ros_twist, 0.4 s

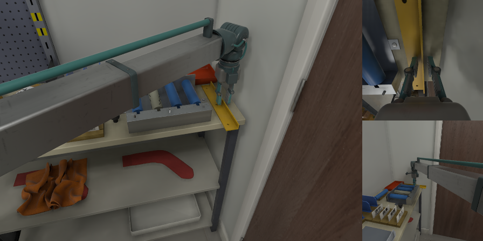R 879 565 21, 0 0 -100, 100 1 0, 22. Base. Camera 563 -89 522, 18 74 -65, 97 -23 1

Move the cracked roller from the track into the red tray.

twist: {linear: {x: -0.010, y: 0.002, z: 0.094}, angular: {x: 0.00, y: 0.00, z: 0.00}}
gripper: {position: 0.050}
cmd_vel: {linear: {x: 0.000, y: 0.000}, angular: {z: 0.000}}
